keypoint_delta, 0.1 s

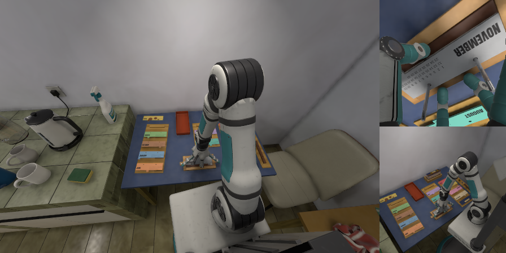R 68 813 397, 0 100 -1, -9 1 100, 64, tips 0 -40 146, 113 -37 129, 23 33 147, -24 33 146, -113 -37 129. Base. Camera 844, 0 77 64, 100 0 0

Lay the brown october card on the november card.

R500486499t500499500i500500500m500500500r500500500l500500500
